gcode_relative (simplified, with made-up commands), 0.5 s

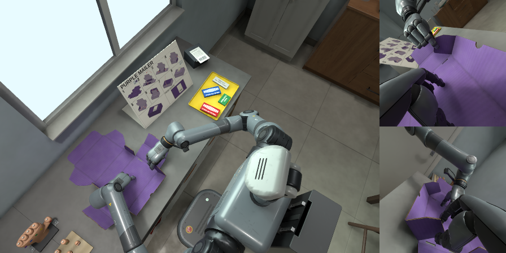R 468 12 72, 8 29 -95, 24 92 30, 6, tips 16 30 123, 25 61 125, 6 44 66, -13 42 59. L 535 161 17, 11 -3 -99, -1 100 -4, 64, tips 17 10 122, 28 -97 126, 6 -44 75, -13 -40 67. Camera 189 248 1232, 19 -40 -90, -83 -55 6

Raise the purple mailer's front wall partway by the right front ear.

T1 G91 G1 X0.0 Y0.5 Z-0.2 A0.0 B0.0 C0.0 S23.6
T1 M100 (thumb) 0.1 -3.9 0.5
T1 M100 (index) 0.4 5.0 0.8
T1 M100 (middle) 0.0 -1.1 5.8
T1 M100 (ring) 0.4 -0.8 5.1
T2 G91 G1 X0.0 Y0.0 Z0.0 A0.0 B0.0 C0.0 S49.3
